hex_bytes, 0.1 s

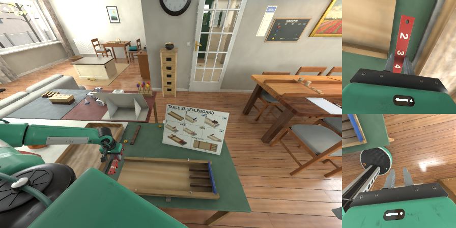R 465 396 59, 0 100 0, 100 0 -4, 24. L -341 670 369, 0 100 0, -100 0 1, 25. Base. Head 26 40. Camera 737, 0 65 76, 100 0 0

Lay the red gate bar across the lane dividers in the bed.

7FC7FF7FE800800800C878277547468037FE6BCFF8800800800800800
